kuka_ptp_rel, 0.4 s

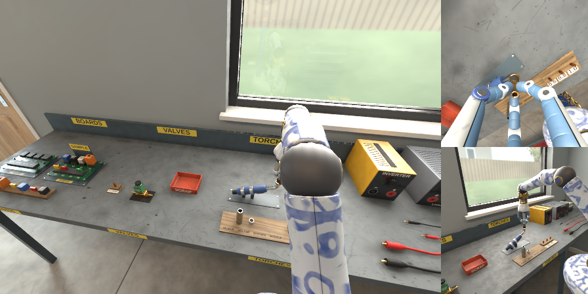R joints -21 35 -29 76 17 73 152, 587 21 176, -1 0 -100, -95 -32 1, 8, tips 0 -11 147, 10 6 147, -11 6 146. Torso joints 471. Base. Camera 26 166 710, 78 14 -60, 17 -99 0

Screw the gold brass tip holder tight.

PTP_REL {A1 -0.31, A2 -0.09, A3 -0.41, A4 0.23, A5 0.11, A6 -0.12, A7 2.40}
GRIP(13.1)
SET_thumb({thumb_x 0.0, thumb_y -10.5, thumb_z 3.4})
SET_index({index_x 11.8, index_y 5.3, index_z 4.6})
SET_middle({middle_x -9.0, middle_y 7.1, middle_z 4.3})
